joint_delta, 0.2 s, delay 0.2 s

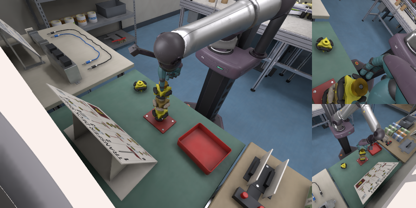R joints -47 55 -60 71 18 102 131, 520 63 249, 1 -1 -100, -78 -63 0, 54, tips 15 12 124, 24 81 125, 6 81 125, -10 40 66, -22 39 60. Torso joints 697. Camera 853 410 655, -44 -51 -74, -79 61 4

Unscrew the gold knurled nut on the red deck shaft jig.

R513506504489514519516501t500500500i500500500l500500500
